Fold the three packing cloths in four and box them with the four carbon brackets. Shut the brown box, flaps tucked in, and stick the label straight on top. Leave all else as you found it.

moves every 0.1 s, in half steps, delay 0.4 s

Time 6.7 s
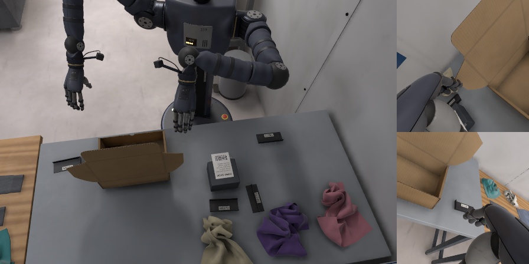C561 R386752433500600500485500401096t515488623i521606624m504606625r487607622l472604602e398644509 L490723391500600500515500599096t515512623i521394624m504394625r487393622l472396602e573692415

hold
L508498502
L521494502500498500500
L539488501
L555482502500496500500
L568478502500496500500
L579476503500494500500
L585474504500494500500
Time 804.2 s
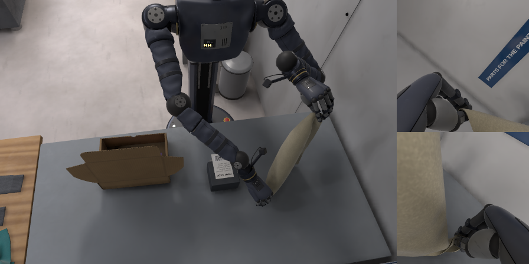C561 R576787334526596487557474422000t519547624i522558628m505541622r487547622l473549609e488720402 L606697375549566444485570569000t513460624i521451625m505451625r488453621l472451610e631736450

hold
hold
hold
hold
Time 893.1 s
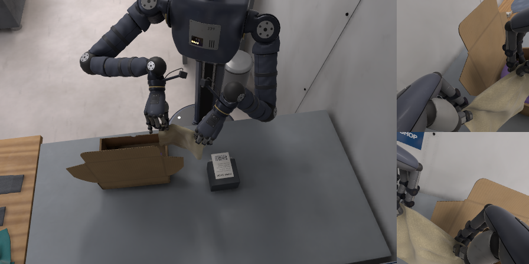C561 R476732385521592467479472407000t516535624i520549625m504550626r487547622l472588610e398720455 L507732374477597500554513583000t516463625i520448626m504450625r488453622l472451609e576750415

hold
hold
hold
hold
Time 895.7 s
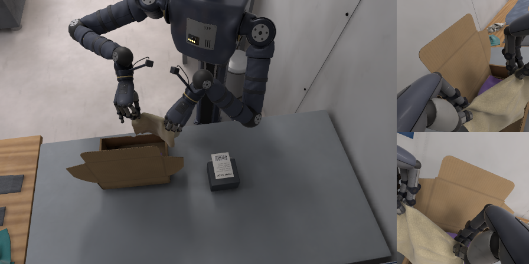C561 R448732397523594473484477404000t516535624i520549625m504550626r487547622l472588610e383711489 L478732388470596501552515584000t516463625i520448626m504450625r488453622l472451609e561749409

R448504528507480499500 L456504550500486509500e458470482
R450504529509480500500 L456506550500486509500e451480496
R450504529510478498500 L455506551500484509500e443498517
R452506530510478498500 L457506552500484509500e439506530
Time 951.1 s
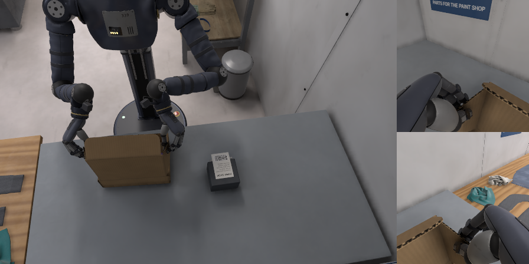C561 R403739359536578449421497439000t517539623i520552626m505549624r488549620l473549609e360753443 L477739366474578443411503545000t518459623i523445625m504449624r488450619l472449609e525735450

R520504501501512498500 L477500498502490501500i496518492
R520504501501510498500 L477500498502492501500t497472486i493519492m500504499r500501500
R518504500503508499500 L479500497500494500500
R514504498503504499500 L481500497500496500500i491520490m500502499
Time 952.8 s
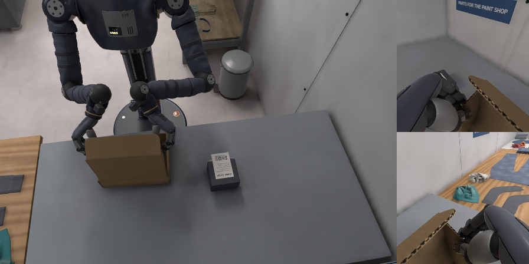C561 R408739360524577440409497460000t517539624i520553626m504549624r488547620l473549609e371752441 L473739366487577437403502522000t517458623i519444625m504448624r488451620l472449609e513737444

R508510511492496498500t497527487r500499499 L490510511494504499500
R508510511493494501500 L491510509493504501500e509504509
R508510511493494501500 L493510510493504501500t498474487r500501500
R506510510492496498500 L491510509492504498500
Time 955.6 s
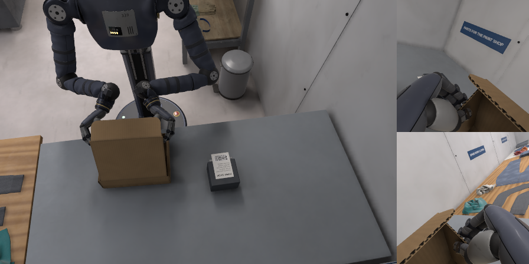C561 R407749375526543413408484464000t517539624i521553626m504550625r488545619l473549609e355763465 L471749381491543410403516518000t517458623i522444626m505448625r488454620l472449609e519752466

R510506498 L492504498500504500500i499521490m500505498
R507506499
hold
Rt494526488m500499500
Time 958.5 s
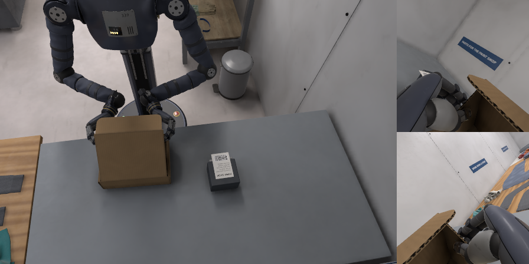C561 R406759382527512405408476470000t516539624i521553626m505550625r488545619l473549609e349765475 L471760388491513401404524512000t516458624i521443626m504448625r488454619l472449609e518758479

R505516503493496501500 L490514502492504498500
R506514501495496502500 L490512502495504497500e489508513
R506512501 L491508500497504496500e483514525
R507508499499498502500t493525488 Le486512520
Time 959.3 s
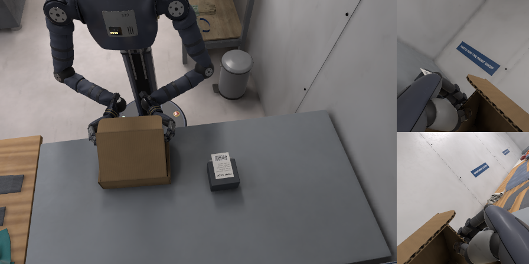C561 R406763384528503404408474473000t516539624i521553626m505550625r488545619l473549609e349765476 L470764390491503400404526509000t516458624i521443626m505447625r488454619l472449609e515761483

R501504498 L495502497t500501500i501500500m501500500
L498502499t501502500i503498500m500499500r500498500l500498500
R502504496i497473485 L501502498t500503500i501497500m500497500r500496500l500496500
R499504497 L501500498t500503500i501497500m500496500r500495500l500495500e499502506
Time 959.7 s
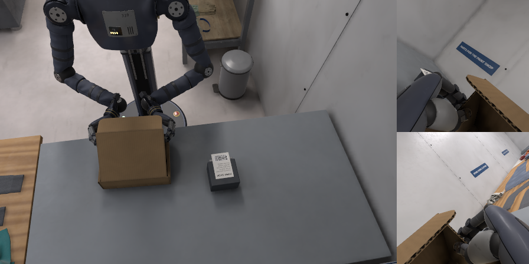C561 R406764384527502404407474473000t516539624i521553626m505550625r488545619l473549609e349765476 L470764390491503400404526509000t516458624i520443625m505447625r488454619l472449609e514761484

R496504498 L503500499t499509500i501493499m500489500r500490500l500490500e496502507
R496504498 L503500499500500500500t499517501i501485499m500481500r499479502l499484500e497502505
R495504497 Lt499520500i500479498m499478499r499475502l500481501
R495504497t494527487i497475487 Lt500515500i500486499m499487499r500481502
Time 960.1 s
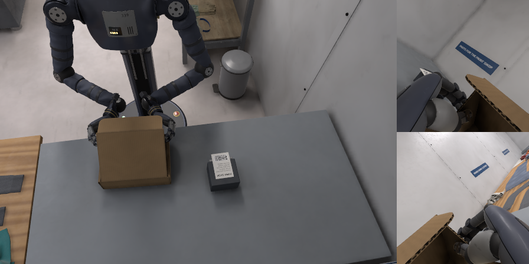C561 R405764384528502404407474473000t516539624i521552626m505550625r488545619l473549609e348765476 L470764390490503401404527510003t516460624i520440626m505445625r488453619l473447609e514761484

Lt500508500i500497500m499495500r500489500l501489499
R496504498 Li500503501r500496500
hold
Lm500501500
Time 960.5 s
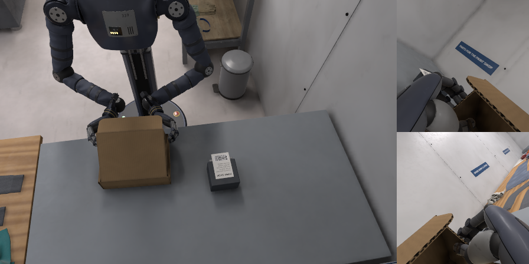C561 R405764384528502404408474472000t515538624i521551625m505550625r488545619l473549609e348765476 L471764390490503401404527510035t515476624i521425625m505427625r488432621l472430610e514761486

Li500501500
Rm500501500
hold
hold
Rm500493495 L499500511
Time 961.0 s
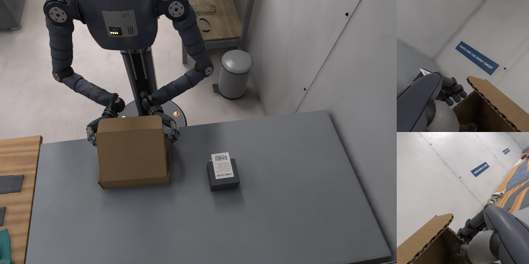C561 R405764384528502404408474472000t515537624i521551625m505550625r488545619l473549609e347765476 L471764390490503401404527510047t515484624i521422625m504422625r488422621l473420609e514761486

L501498525
L504494542
Rt495528486m500496498 L509492551
L514492549502502492500
L520490541502504483500
Rm501497499 L521490526503504475500
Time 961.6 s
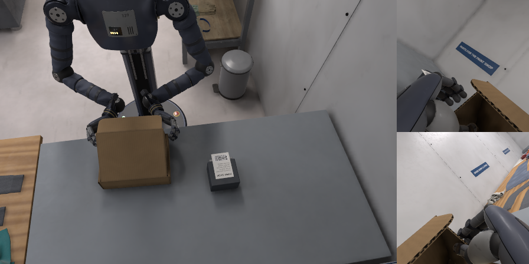C561 R405764384528502404408474472000t515537625i521551625m504548623r488545619l473549609e347765476 L471764394490503401404527511047t515484624i521422625m504422625r488422621l473420609e515761487

L517490515505506471500
L516490508507508468500
L518490509505508467500e546468502
L522490511505506467500e547466500
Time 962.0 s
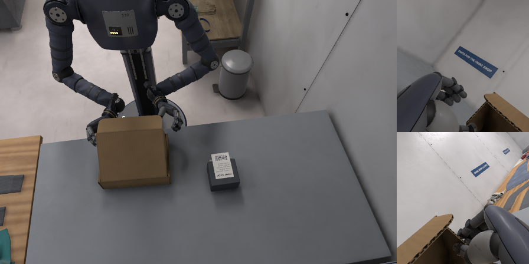C561 R404764384528502404408474472000t515537624i521550625m504547623r488545619l473549609e347765476 L474762403488505401407534513047t515484624i521422625m504422625r488422621l473420609e521759494

L522490509505506467500
L520490510507508468500
L520488510507508468500
L522488511505506467500
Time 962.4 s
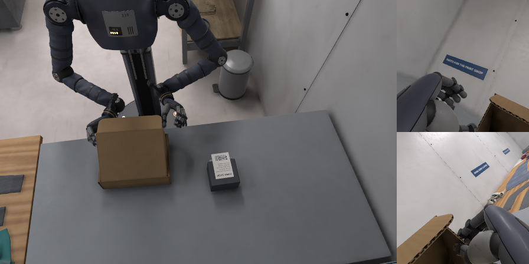C561 R404764384528502404408474472000t515537624i521550625m504547623r488545619l473549609e347764476 L478760405486512402417552519047t515484624i521422625m504422625r488422621l473420609e530754496

L522488509505506467500
Rm500498499 L521488503507508468500
L518488500506506470500
L510492498503504479500
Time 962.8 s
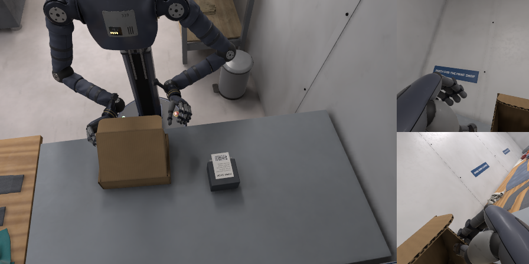C561 R404764384528502404408474472000t515537624i521550625m504547624r488545619l473549609e347764476 L482758408484520403433569525047t515484624i521422625m504422625r488422621l473420609e540746497

hold
hold
L500500500
L502498501500502500500t500504500i500496500m500496500r500496500l500496500
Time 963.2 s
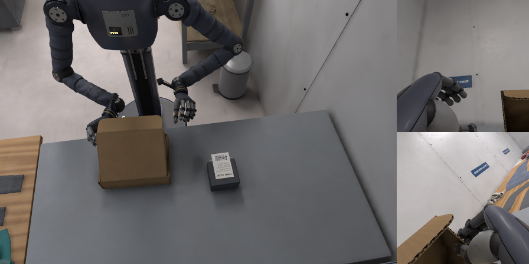C561 R404764384528502404408474472000t515537624i521550625m504548624r488545619l473549609e347764476 L487756409486528405454583532047t515484624i521422625m504422625r488422621l473420609e548738499

L507492495506508492500t500513500i500488500m500487500r500487500l500488499
L512486488511516483500t500521500i500480500m500480500r500481500l499482496
L516482481515520478500t500519500i500484501m500481500r500484500l500485495
L515480478517522479500r500489500
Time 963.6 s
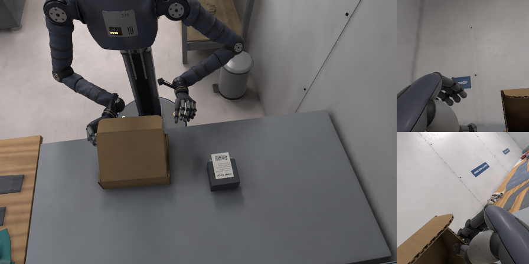C561 R404764384528502404408474472000t515537624i521550625m504548624r488545619l473549609e347764476 L487756409486529405456584532047t515484624i521422625m504422625r488422621l473419609e549737499

L515478474517524479500i500496500
Rt494529486m500499500 L513476473514524480500r500497500
L515476474514524480500
L515476474516524481500
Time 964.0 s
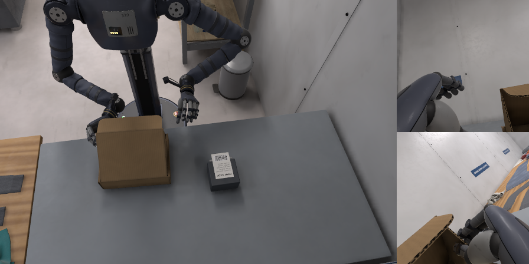C561 R404764384528502404408474472000t515537624i521550625m504548624r488545619l473549609e347764476 L490753406479539410470585544089t515505625i521402626m504401625r487402622l472401605e554728499

L516478472517522479500
L514478471517522479500
L513476469514522480500
L511478468516524481500
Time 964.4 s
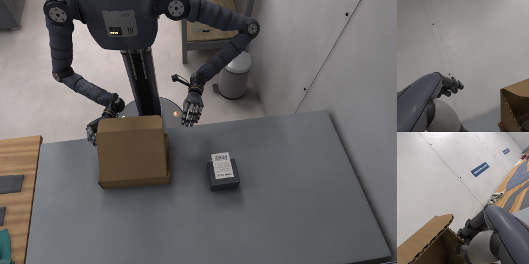C561 R404764384528502404408474472000t515537624i521550625m504548624r488545619l473549609e347764476 L492749401471550418489583555093t515507625i521400626m504399625r487399622l472399604e561713499

L506486465517524479500
L498492463516522481500
L488500465513520486500
L483506467512518490500
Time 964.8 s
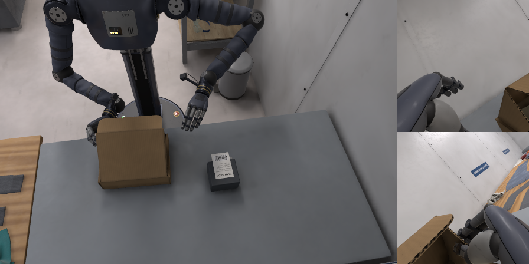C561 R404764384528502404408474472000t515537624i521550625m504548624r488545619l473549609e347764476 L495745396467564430511576564093t515507625i521399626m504399625r487398622l472399604e564703499

L480510468510516489500
L476512466510516489500
L476514464512516490500
L475514461512518490500
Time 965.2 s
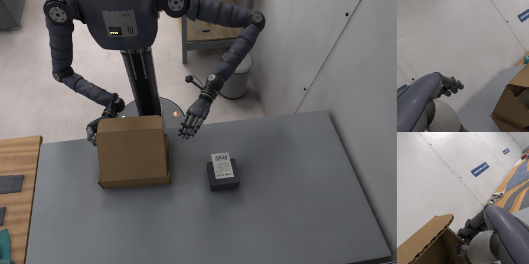C561 R404764384528502404408474472000t515537624i521550625m504548624r488545619l473549609e347764476 L494744388466576445533564569093t515507625i521399626m504399625r487398622l472399604e564701494

L473518456512520488500
L468522447516522486500
L464522442517524484500
L462522441517524484500
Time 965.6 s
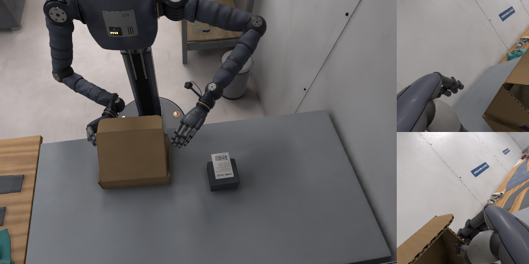C561 R404764384528502404408474472000t515537624i521550625m504548624r488545619l473549609e347764476 L489747381465583456546556569093t515507625i521399626m504399625r487398622l472399604e562696481

L461524443517524484500
L461524443517526484500
L466524452517524484500
L468524465516522486500
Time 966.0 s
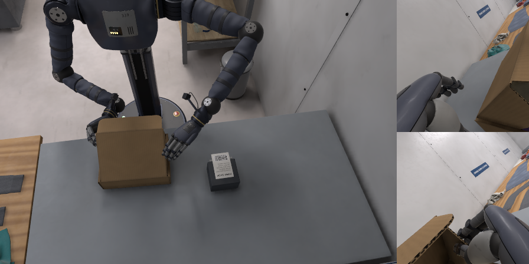C561 R404764384528502404408474472000t515537624i521550625m504548624r488545619l473549609e347764476 L482752371468590471563543565093t515507625i521399626m504399625r487398622l472399604e555687462

L469532485512518490500
L471542504508514493500
L478538514506510496500
L485528513504508497500
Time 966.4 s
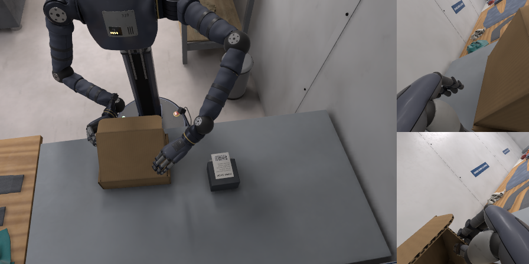C561 R404764384528502404408474472000t515537624i521550625m504548624r488545619l473549609e347764476 L475758361475596489578527557093t515507625i521399626m504399625r487398622l472399604e540683443

L489516508
hold
Ri497475487m500500499
hold
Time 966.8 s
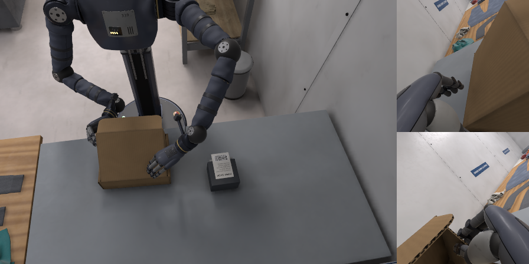C561 R404764384528502404408474472000t515537624i521550625m504548624r488545619l473549609e347764476 L470765361479598497584520550093t515507625i521399626m504399625r487398622l472399604e532686436

hold
L500502500
L501504503
L500506504
Ri497476487m500500501 L500508504
L500508504
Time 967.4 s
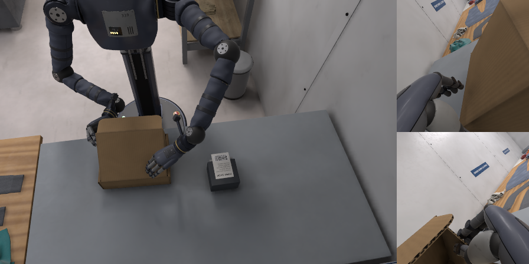C561 R404764384528502404408474472000t515537624i521550626m504548623r488545619l473549609e347764476 L469767362479598497585519549093t515507625i521399626m504399625r487398622l472399604e531687435

L500506504
L498506504
L498508504
L499508502
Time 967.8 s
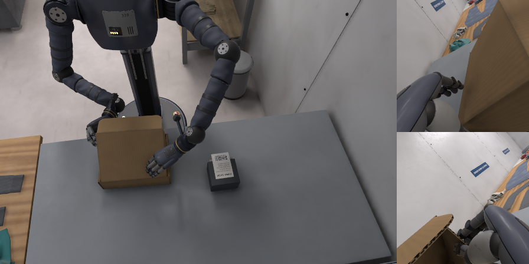C561 R404764384528502404408474472000t515537624i521550626m504549624r488545619l473549609e347764476 L469768363479598497585519549093t515507625i521399626m504399625r487398622l472399604e531687435

L500506500
L500506500
L497508501
hold
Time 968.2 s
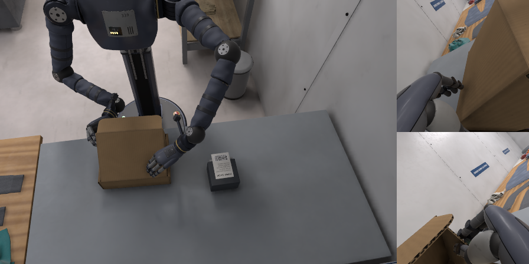C561 R404764384528502404408474472000t515537624i521550626m504549624r488545619l473549609e347764476 L469769364479598497585520549093t515507625i521399626m504399625r487398622l472399604e532688436

L500504500503500499500
L500504500
hold
L497502501i500501500
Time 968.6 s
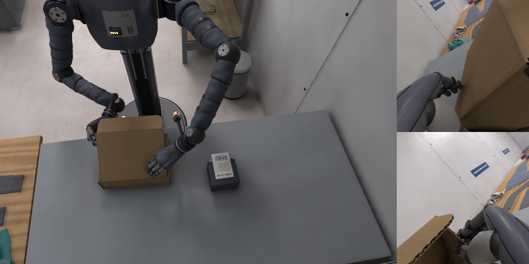C561 R404764384528502404408474472000t515537624i521550626m504549624r488545619l473549609e347764476 L469771364479598497585520549093t515507625i521399626m504399625r487398622l472399604e532689436

L497504501
hold
L500506500
L500506500
L499506502
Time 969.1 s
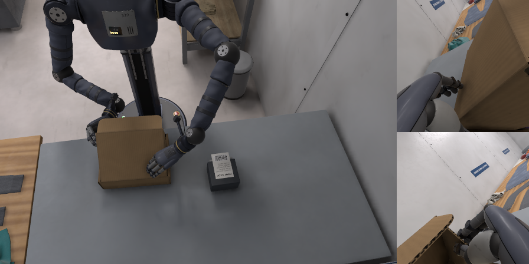C561 R404764384528502404408474472000t515537624i521550626m504549625r488545619l473549609e347764476 L469771364479598498585519549094t515507625i521398625m504399625r487398622l472399604e531689435

Li501503501
hold
hold
Rt496518493i498485493
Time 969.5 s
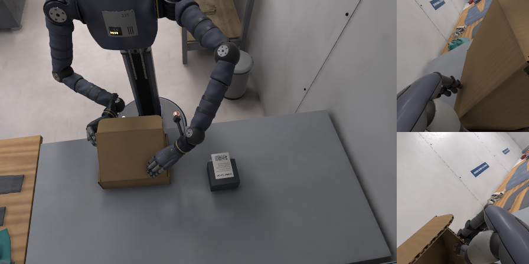C561 R404764384528502404408474472000t515537624i521550626m504549625r488545619l473549609e347764476 L469771364479598498585519549094t515507625i520398625m504399625r487398622l472399604e531690435

Rt499503499i500497499 Li501504501
Rt499499500i499501500m500501500r500501500l500501500 Li502504501
R503500499t498498499i497503500m500503500r500503500l500503500
Rt498497499i499504500m500505500r500505500l500504500 L502506501
Rt499495500i499508500m500510501r500508500l500508500
Rt499488500i499518499m500514500r499518502l499517500
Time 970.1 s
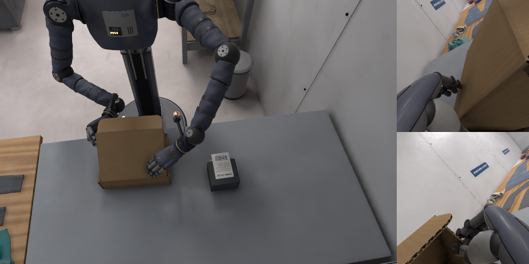C561 R404764384528502404408474472000t518535625i525550626m504549624r488545619l473549609e347764477 L469771364479598498585520549094t515507625i520398625m504399625r487398622l472399604e531690435

Rt499481500i499520500m500523501r499527502l499525500 Li501505502
Rt500480500i500521500m500524500r500523502l499521501
Rt500488500i500515500l499517500
Rm500508500r500510500l501510499 Li500505501
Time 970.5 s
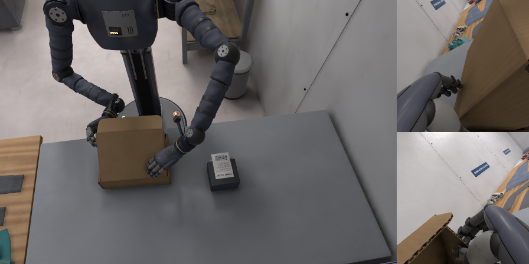C561 R404764384529503404408473472005t516533624i522554626m504552624r488549619l473552609e347764476 L469771364479598498585520549094t515507625i521398625m504399625r487398622l472399604e531690435

Li500505501
R498500499 L498506504
hold
Li501505501
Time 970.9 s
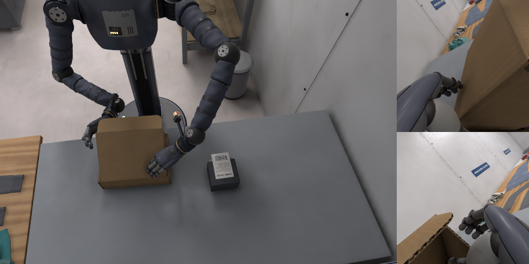C561 R405764384529503404408473472054t515511624i521580626m504580625r488577622l472580610e347764476 L469771364478598498585520549094t515507625i522398626m504399625r487398622l472399604e531690435

hold
hold
hold
hold
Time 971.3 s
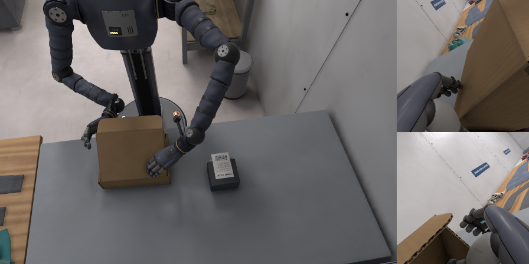C561 R404764384529503404408473472057t515510624i521583625m504583625r487583621l473586609e347764476 L469771364478598498585520549094t515507625i521399625m504399625r487398622l472399604e531690435

hold
Li501506502
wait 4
L501506503i501506501
L499506502501502498500
hold
L501506503
hold
hold
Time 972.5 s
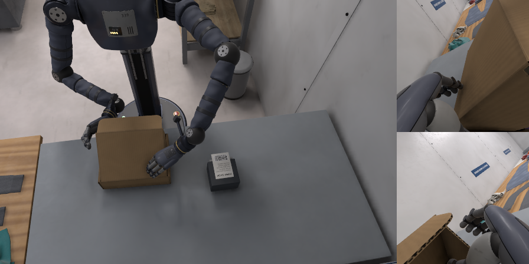C561 R404764384529503404408473472058t515510624i521583625m504583625r487583621l473586609e347764476 L469771364478598498585520549093t515507625i521399626m504399625r487398622l472399604e531690435

hold
hold
R503500499
Li501505502
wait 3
R495500511
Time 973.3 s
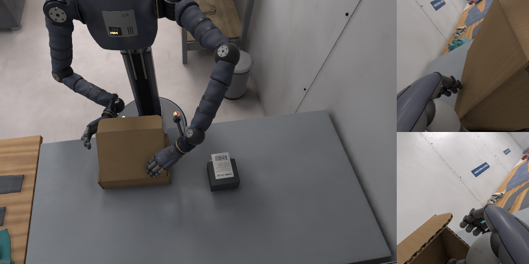C561 R404764384529503404408473472058t515510624i521583625m504583625r487583621l473586609e347764476 L469771364478598498585520549093t515507625i521399625m504399625r487398622l472399604e531690435

R493498523e484496510 Li501505501
R488496539e476496517 Li501505500
R483492548 Li501504500
R478490545499498506500 Li502501499
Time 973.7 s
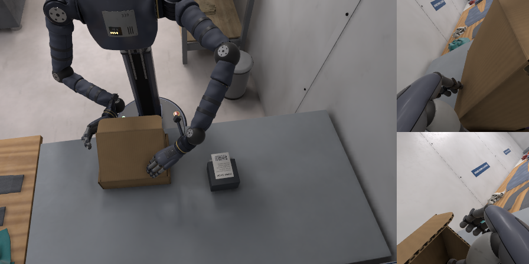C561 R405764383529503404408473472058t515510624i521583625m504583625r487583621l473586609e347764476 L469771364478598498585520549093t515507625i521399626m504399625r487398622l472399604e531690435

R476488535499496515500 Li502500499
R478490523499496524500 Li502498498
R482492514498496530500 Li502496498
R485492508499494533500 Li502498498
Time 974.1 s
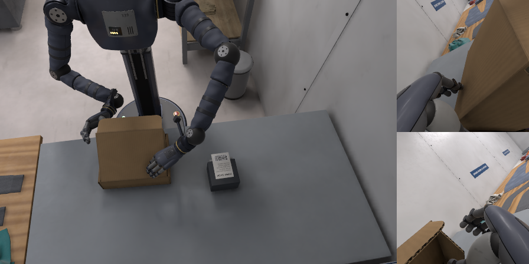C561 R403763389529503404408473472058t515510624i521583625m504583625r487583621l473586609e343764480 L469771364478598497585520549093t515507625i521401626m504399625r487398622l472399604e531690435

R483490507499494533500 Li501500499
R480490508500494531500
R479490507498494530500 Li501502501
R479488507498494532500 Li501504502
